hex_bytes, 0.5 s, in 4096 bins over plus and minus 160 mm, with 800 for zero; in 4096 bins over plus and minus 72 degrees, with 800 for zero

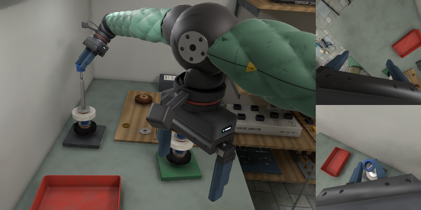R -283 419 1076, -56 71 -43, -61 0 79, 33. L 67 302 349, 0 100 0, -61 0 79, 110. Base. Camera 777, 3 48 88, 100 -6 0

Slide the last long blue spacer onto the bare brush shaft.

7338048D9800800800FF9800800800800800800000800800800
